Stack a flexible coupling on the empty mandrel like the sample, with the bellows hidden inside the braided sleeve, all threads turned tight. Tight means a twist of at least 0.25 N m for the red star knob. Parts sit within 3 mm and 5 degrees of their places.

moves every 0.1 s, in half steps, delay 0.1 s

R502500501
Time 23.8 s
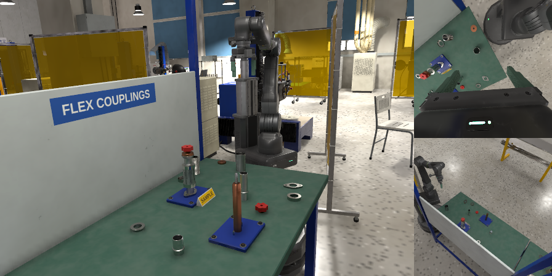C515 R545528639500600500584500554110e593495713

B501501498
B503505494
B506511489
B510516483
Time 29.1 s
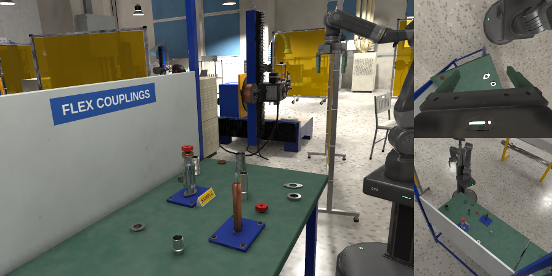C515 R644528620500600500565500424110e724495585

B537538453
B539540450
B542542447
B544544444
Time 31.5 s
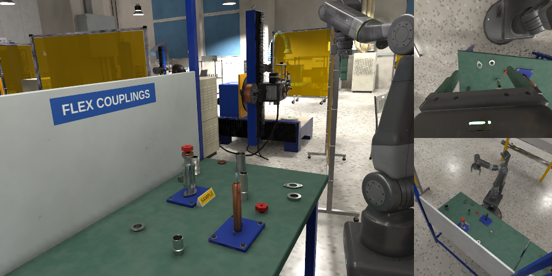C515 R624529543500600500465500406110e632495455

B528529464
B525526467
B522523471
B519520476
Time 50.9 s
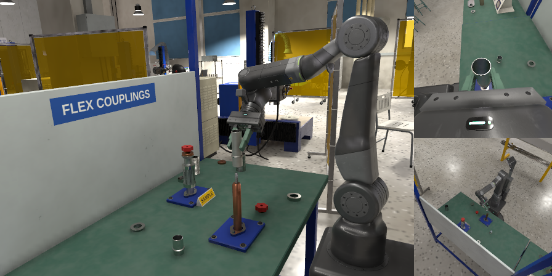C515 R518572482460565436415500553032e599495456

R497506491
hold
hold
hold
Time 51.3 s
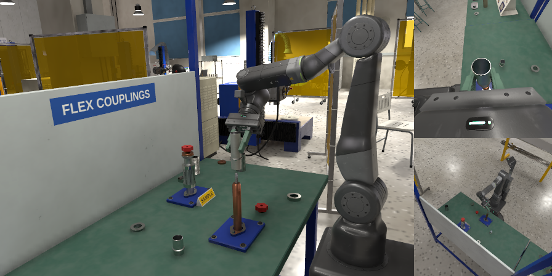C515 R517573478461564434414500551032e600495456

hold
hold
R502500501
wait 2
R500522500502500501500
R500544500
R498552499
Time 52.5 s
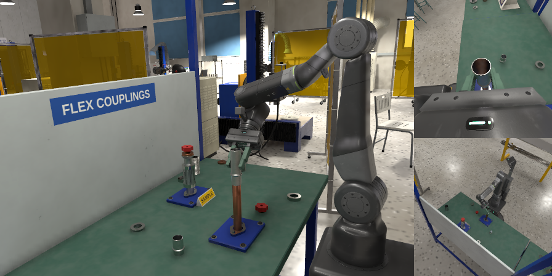C515 R517587478460564434414499551032e594496460

R502572501
R500586500
R500592500
R502594501
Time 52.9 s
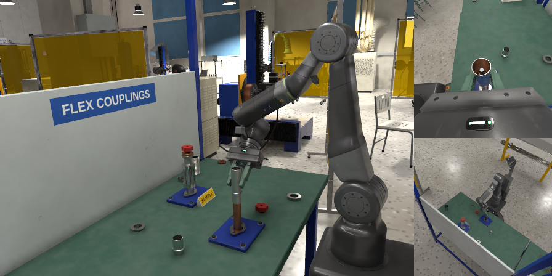C515 R517604478460564434414500551032e585498467

R503590499
R501574498
R502554501
R502536501
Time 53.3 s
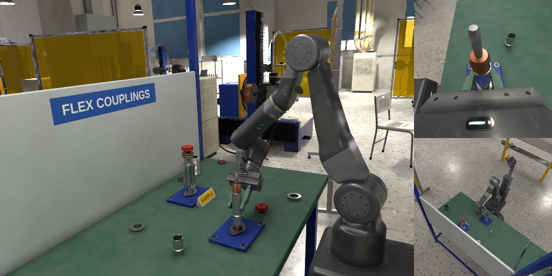C515 R517623478460564434414500551032e572503479

R503522499
R501510498
hold
hold
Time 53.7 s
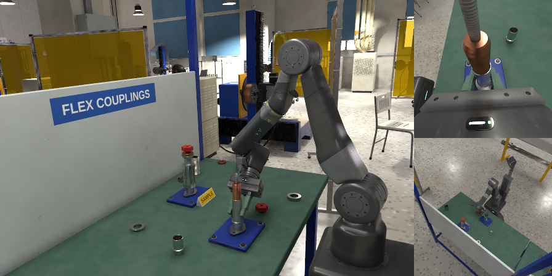C515 R517627478460564434414500551032e567506482

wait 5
R503498499500500500525
hold
hold
hold
hold
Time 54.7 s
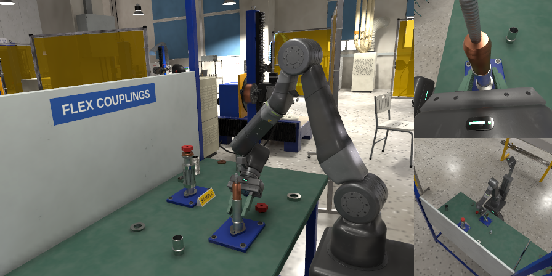C515 R517627478461564435414500551052e567506482

hold
R506490508
R515476524
R520464547500504500500
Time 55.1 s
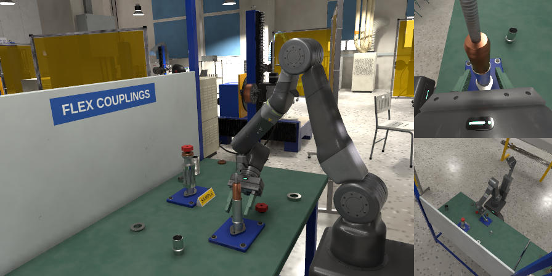C515 R518626480461564434414500551057e568505482

R521462570500510500500
R514470578500514500500
R503486568500516500500
R492500561500516500523
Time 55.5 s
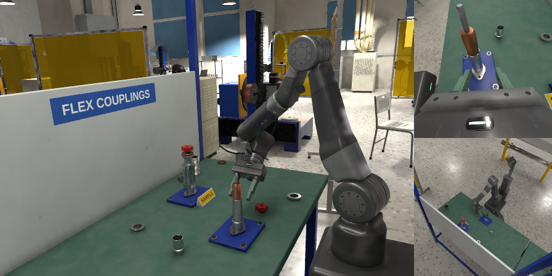C515 R521619495455564438419500558057e575504484

R485506563500520500500
R480510580500526500500
R471512600500534500500
R464514614500538500500
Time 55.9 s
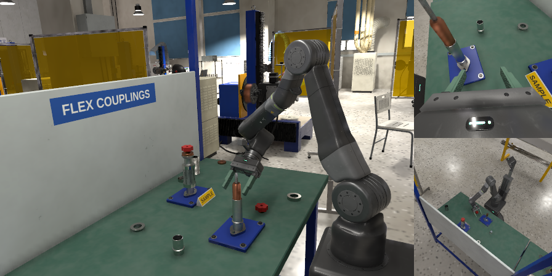C515 R517620512445564446430500572080e574506491

R461514618502540501500
R454516618502542501500
R451514616500542500500
R447514615500542500500
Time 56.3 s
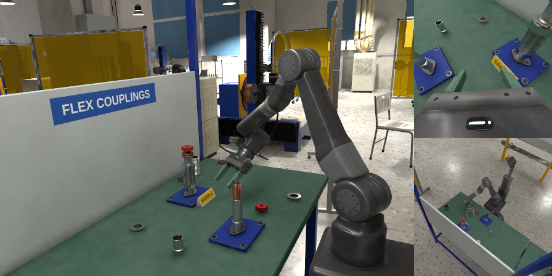C515 R509623535433564463452500588080e572512502

R443514614502542501500
R439514613502542501500
R436514609502542501500
R433514606502542501500
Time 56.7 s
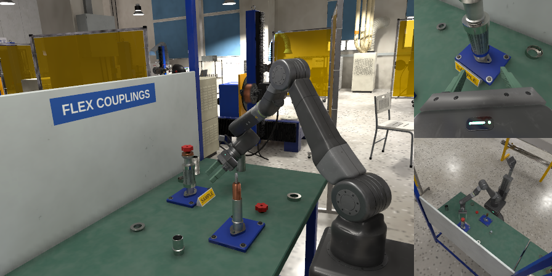C515 R494627564424564488485501599080e567520511

R432514604502542501500
R428514602502542501500
R427512600502540501500
R434510585502536501500
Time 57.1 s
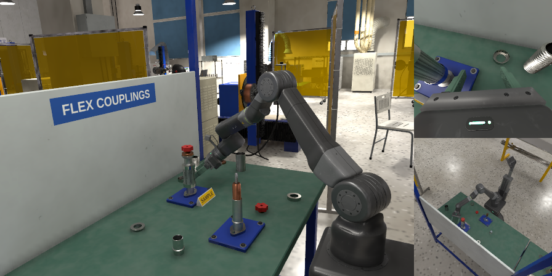C515 R479631587424564512516501599080e558529517

R444508568502530501500
R460504546502522501500
R478500522502512501500
R492496506
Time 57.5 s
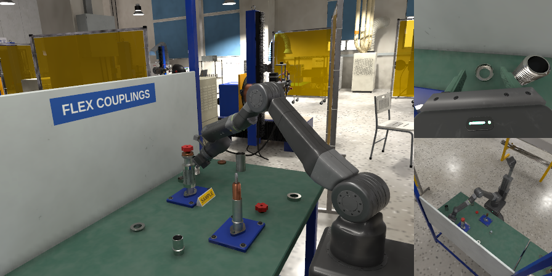C515 R468633601428564526535501594080e550539520

R498498499
hold
hold
hold
hold
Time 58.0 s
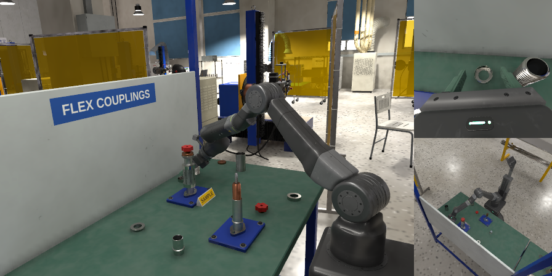C515 R468633602428564527536500593080e549539520

hold
R499496496
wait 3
R489514501
R480530504
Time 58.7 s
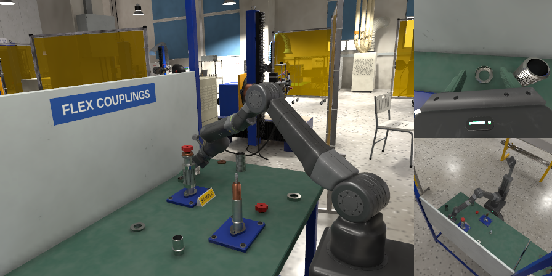C515 R467633602428564527536500593080e549539520

R482540504
R489536503500502500500
R496526499
R499516497
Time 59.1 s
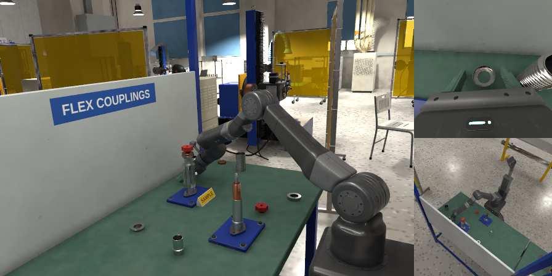C515 R464641603428564528536500593080e545546523

R503506499
hold
hold
hold
R499498497501500498460
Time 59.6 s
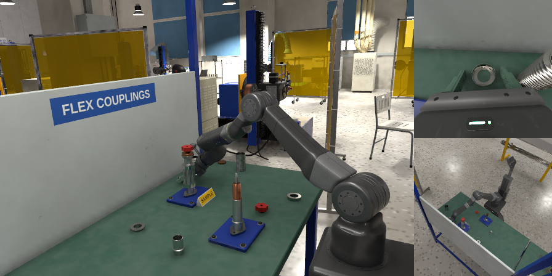C515 R464643603428564528536500593080e545547523

R499498497501500498460
R501498496500500500460
R503498499500500500460
R501496498500500500460
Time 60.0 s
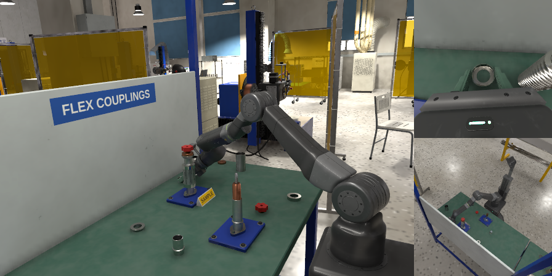C515 R464644603429565528536500593054e544547523

R501496498500500500490
R501482496502498501490
R504458495502498501490
R518436478500494500500
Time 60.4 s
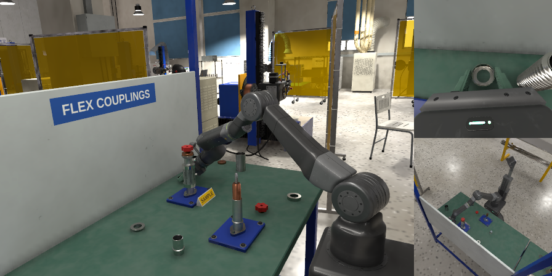C515 R464641602429564527536500593054e545546523

R538424456500484500500
R557422437500476500500
R570426422498470499500
R575432413498466499500
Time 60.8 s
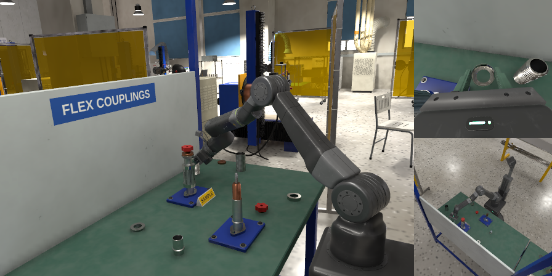C515 R473625592426564518523499597054e553533517

R576434411500466500500
R578434412500466500500
R580434413498466499500
R577434410498466499500
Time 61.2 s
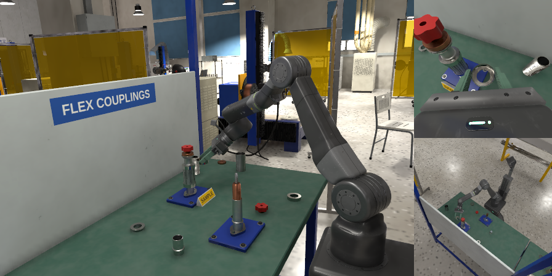C515 R491611574424564499498499600054e567518507

R575436407500464500500
R571438401500464500500
R566442396498462499500
R563446388498462499500
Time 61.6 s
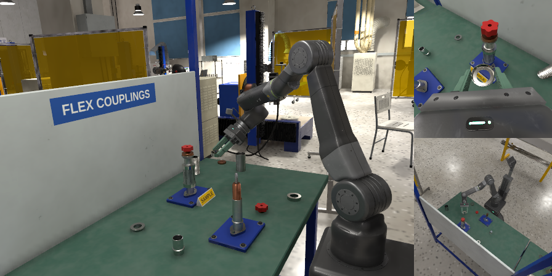C515 R507597553426564480473499596054e579507495

R556452384498462499500
R547458377498460499500
R539464372500458500500
R527472368500460500500
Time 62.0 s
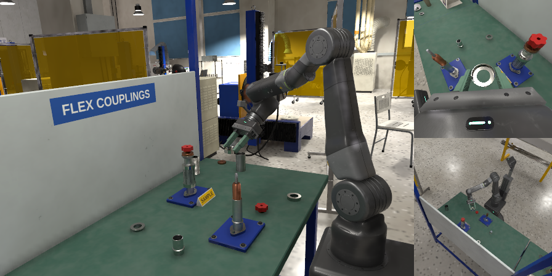C515 R518587528435564459446500584054e587500480

R515480366498460499500
R504488367498462499500
R494498367498464499500
R487504380500468500500
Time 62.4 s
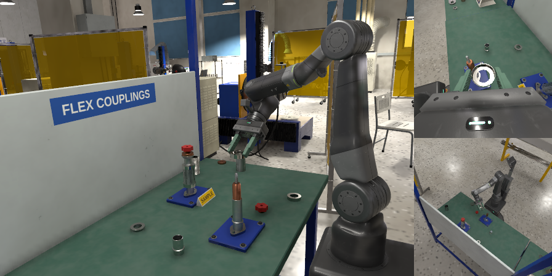C515 R521583499450565442425500566054e593496466

R484508402500474500500
R487506432498482499500
R491504463498490499500
R496502486
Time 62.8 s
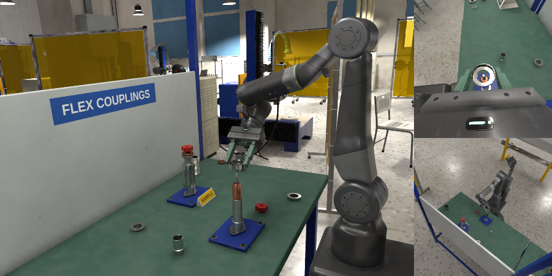C515 R518585480461564435415500552054e594496460

hold
R501500498
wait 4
R500500500
R499502502
hold
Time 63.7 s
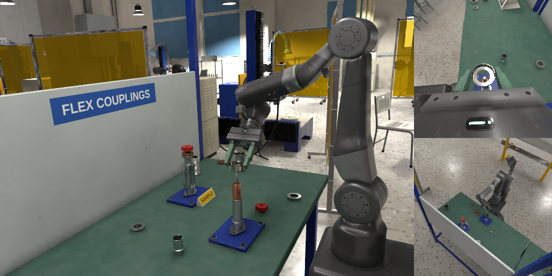C515 R518585479461564434414500551054e594496460

hold
hold
R501522498
R499550497502500501500
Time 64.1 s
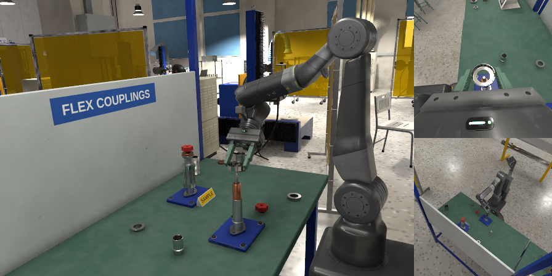C515 R518586479461564434414500551054e594496460

R499574497
R500588500
R500582500
R502568501
